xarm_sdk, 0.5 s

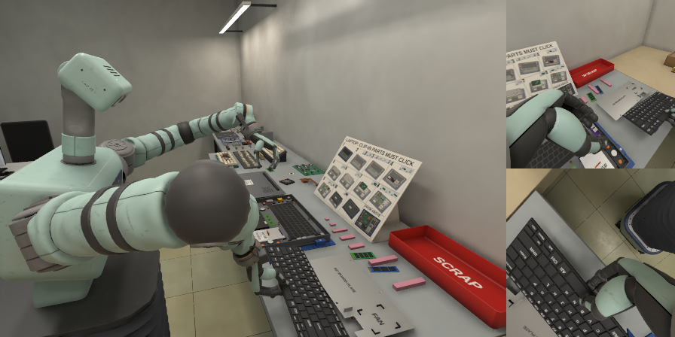R 496 -202 70, 90 -2 -44, -44 1 -90, 0, tips 14 34 102, 18 46 104, 3 44 104. L 548 100 264, -30 -55 -78, -94 30 16, 24, tips 13 -21 104, 18 -58 106, 4 -57 105. Base. Camera 302 -684 534, 24 92 -32, 96 -27 -3
right.set_servo_cartesian([496.2, -201.6, 70.1, -116.3, 0.3, -91.1])
right.set_gripper_position(0)
right.move_thumb(14.2, 34.4, 101.8)
right.move_index(17.5, 45.5, 103.6)
right.move_middle(3.2, 44.4, 103.5)
left.set_servo_cartesian([547.6, 100.0, 264.2, 168.7, -37.2, -100.6])
left.set_gripper_position(255)
left.move_thumb(12.7, -20.8, 104.4)
left.move_index(17.5, -57.7, 105.5)
left.move_middle(3.6, -57.5, 104.9)
base.move(0.0, 0.0, 0.0)

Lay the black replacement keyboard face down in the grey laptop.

right.set_servo_cartesian([535.4, -184.3, 144.1, -102.0, 10.1, -94.6])
right.move_thumb(20.0, 70.6, 74.6)
right.move_index(15.6, 19.7, 86.5)
right.move_middle(4.6, 29.7, 94.4)
left.set_servo_cartesian([597.2, 17.2, 320.0, 146.6, -53.0, -62.0])
left.set_gripper_position(257)
left.move_thumb(12.9, -20.6, 104.4)
